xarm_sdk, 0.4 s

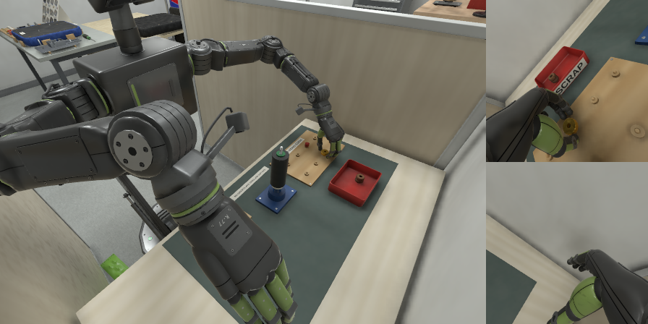R 654 -244 310, 0 0 -100, 100 0 0, 96, tips 15 -12 123, 21 106 124, 4 106 125, -13 107 122, -28 104 102. L 513 401 29, 0 0 -100, -95 33 0, 34, tips 15 -22 124, 24 -71 125, 6 -71 125, -10 -40 66, -22 -39 59. Base. Camera 739 -344 645, -49 55 -68, 77 64 -3
right.set_servo_cartesian([653.5, -243.5, 310.1, -179.8, 0.0, 90.0])
right.set_gripper_position(850)
right.move_thumb(14.9, -12.0, 123.1)
right.move_index(21.1, 105.7, 124.2)
right.move_middle(3.9, 106.3, 125.3)
right.move_ring(-12.6, 106.7, 121.6)
right.move_little(-28.2, 104.4, 102.2)
left.set_servo_cartesian([513.3, 400.9, 28.7, 180.0, 0.2, -109.1])
left.set_gripper_position(298)
left.move_thumb(14.8, -22.5, 124.3)
left.move_index(23.6, -71.0, 125.1)
left.move_middle(6.0, -71.3, 125.1)
left.move_ring(-10.0, -40.2, 65.9)
left.move_little(-21.7, -39.4, 59.5)
base.move(0.0, 0.0, 0.0)

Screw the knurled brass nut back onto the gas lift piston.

right.set_servo_cartesian([653.3, -243.6, 310.3, -179.9, 0.0, 90.0])
left.set_servo_cartesian([513.2, 401.2, 27.3, 180.0, 0.2, -109.0])
left.set_gripper_position(79)
left.move_thumb(15.8, -34.2, 122.3)
left.move_index(23.3, -65.7, 124.3)
left.move_middle(6.1, -65.0, 123.7)
left.move_ring(-10.0, -40.2, 62.9)
left.move_little(-20.7, -39.4, 57.5)
base.move(0.2, 0.0, 0.0)
